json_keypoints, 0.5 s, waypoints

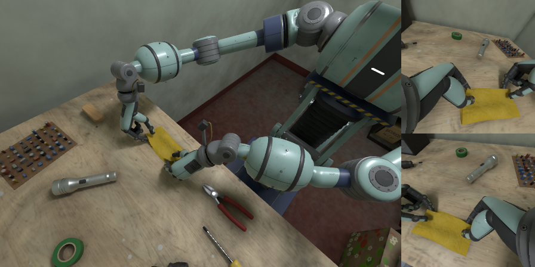R 598 -416 24, -37 47 -80, 91 0 -42, 7, tips 15 31 124, 15 63 126, 6 44 74, -10 40 66. L 600 -290 23, -11 -69 -72, -97 -8 22, 7, tips 15 -31 124, 15 -63 125, 6 -44 73, -10 -40 66. Camera 761 -71 583, -45 -33 -83, -69 71 9
{"right": {"points": [642.6, -471.7, 120.6, 586.1, -415.6, 29.8, 610.7, -415.5, 18.6], "thumb": [15.0, 31.2, 124.3], "index": [15.2, 62.6, 125.9], "middle": [6.3, 43.9, 73.9], "ring": [-10.0, 40.0, 65.9]}, "left": {"points": [612.7, -207.9, 109.3, 586.9, -291.4, 25.9, 613.1, -289.1, 19.9], "thumb": [15.1, -31.4, 124.0], "index": [15.2, -63.0, 125.3], "middle": [6.4, -43.6, 73.2], "ring": [-9.7, -40.4, 65.6]}}

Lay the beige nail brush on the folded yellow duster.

{"right": {"points": [661.4, -471.5, 123.7, 603.2, -415.4, 33.7, 631.2, -415.4, 20.9], "thumb": [14.9, 28.1, 124.3], "index": [15.3, 64.7, 125.3], "middle": [6.3, 43.8, 74.0], "ring": [-10.0, 40.0, 66.0]}, "left": {"points": [632.4, -207.4, 112.1, 604.4, -291.1, 29.2, 635.0, -288.5, 22.2], "thumb": [15.0, -28.1, 124.0], "index": [15.3, -65.8, 125.2], "middle": [6.3, -43.7, 74.0], "ring": [-9.7, -40.4, 65.7]}}
